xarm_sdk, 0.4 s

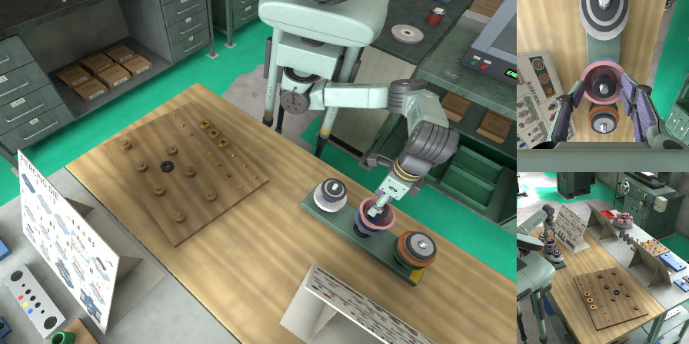R 600 334 194, 0 0 -100, -95 31 0, 59. Base. Camera 1059 138 835, -54 -17 -82, -37 93 5
arm.set_servo_cartesian([599.8, 334.4, 194.0, -179.9, -0.2, -108.2])
arm.set_gripper_position(421)
base.move(0.0, 0.0, 0.0)

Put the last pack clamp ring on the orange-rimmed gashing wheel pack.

arm.set_servo_cartesian([579.9, 239.7, 202.0, -179.9, 0.1, -109.4])
arm.set_gripper_position(436)
base.move(-0.1, -0.1, 0.0)
